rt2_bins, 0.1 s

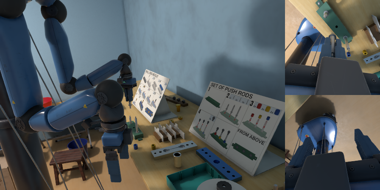R 341 -339 197, 0 0 -100, -22 -98 1, 94. L 381 261 197, 0 0 -100, 82 -57 0, 11. Base. Camera 402 -856 573, 5 95 -31, 99 -8 -10

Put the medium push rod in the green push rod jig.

0 128 128 128 128 128 128 0 129 125 127 128 128 128 254 128 128 128
